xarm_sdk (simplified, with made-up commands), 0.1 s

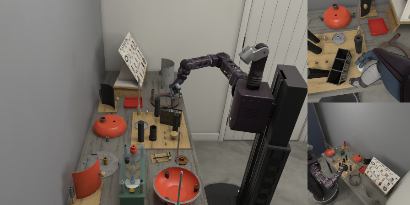R 429 -211 161, -28 59 -76, 84 -24 -49, 37, tips 13 14 105, 20 64 105, 5 63 105, -9 34 55, -18 33 50. Base. Camera 310 1197 983, 15 -84 -52, -98 -20 3
arm.set_servo_cartesian([428.6, -211.0, 160.8, -146.9, -25.4, 58.7])
arm.set_gripper_position(386)
arm.move_thumb(12.7, 14.5, 105.0)
arm.move_index(20.1, 63.9, 105.4)
arm.move_middle(4.8, 63.5, 105.4)
arm.move_ring(-8.6, 33.7, 55.4)
arm.move_little(-18.2, 32.6, 50.4)
base.move(0.0, 0.0, 0.0)

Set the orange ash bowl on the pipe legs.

arm.set_servo_cartesian([428.7, -210.5, 185.9, -147.0, -25.4, 58.7])
arm.set_gripper_position(385)
arm.move_thumb(12.9, 14.2, 105.0)
arm.move_index(20.3, 64.2, 105.1)
arm.move_middle(4.8, 63.6, 105.4)
arm.move_ring(-8.7, 33.7, 55.3)
arm.move_little(-17.9, 32.6, 50.5)
